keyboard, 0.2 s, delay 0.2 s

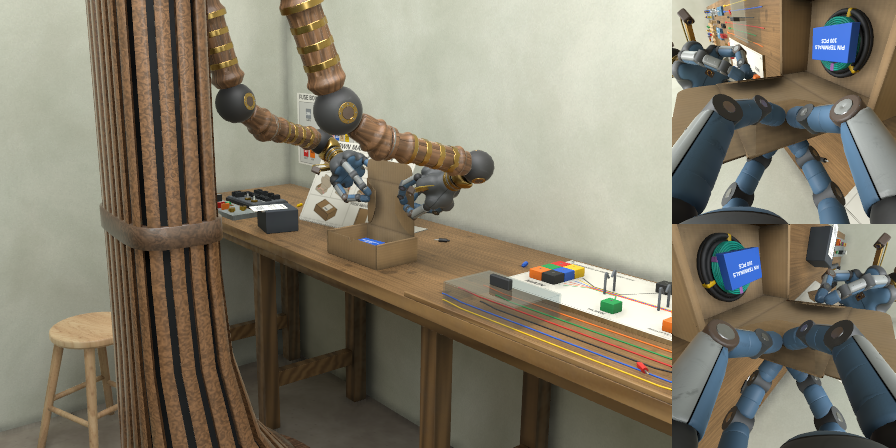R 199 429 2035, -52 47 71, 37 -63 69, 14, tips 0 -16 174, 16 -4 175, -2 17 174, -18 3 174. L 98 429 2174, 52 47 -71, -76 63 -15, 15, tips 0 17 175, 16 5 173, -2 -17 174, -17 -3 175. Base. Camera 594, 0 23 97, 100 1 0

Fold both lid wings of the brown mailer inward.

R> d6 s10 z64 thumb 0 -13 0 index 21 2 -1 middle 0 9 1 ring -10 0 -1 L> a8 w9 z68 thumb 0 8 1 index 21 -1 0 middle 0 -12 1 ring -13 1 1
